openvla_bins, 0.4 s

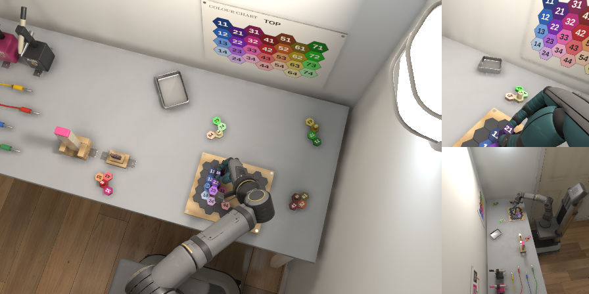R -4 71 1324, -53 18 83, 14 -94 30, 3, tips 13 27 105, 13 49 106, 6 37 56. Base. Camera 2144, 0 -30 -95

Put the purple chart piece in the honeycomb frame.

127 130 137 96 145 120 0 128 128 128 128 128 128 128 128 128 128 128 128
